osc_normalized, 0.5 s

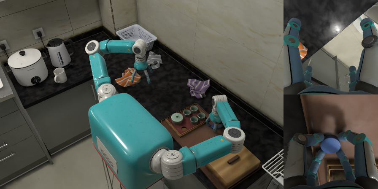R 543 -111 19, 0 0 -100, -64 77 0, 38, tips 0 -26 123, 27 0 123, 0 26 123, -26 0 123. L 339 331 242, 0 1 -100, 0 -100 -1, 126, tips 0 73 123, 73 0 123, 0 -73 123, -73 0 123. Base. Camera -329 -707 1259, 39 61 -69, 81 -59 -7

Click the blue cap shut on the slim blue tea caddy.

[0.000, 0.000, 0.000, 0.000, 0.000, 0.000, 0.72, 0.000, 0.122, -0.062, -0.167, 0.000, -0.091, 0.000, -0.174, -0.100, 0.174, 0.000, -0.098, 0.000, 0.000, 0.000, 0.000, 0.000, 0.000, -1.00, 0.000, 0.000, 0.000, 0.000, 0.000, 0.000, 0.000, 0.000, 0.000, 0.000, 0.000, 0.000, 0.000, 0.000, 0.000]
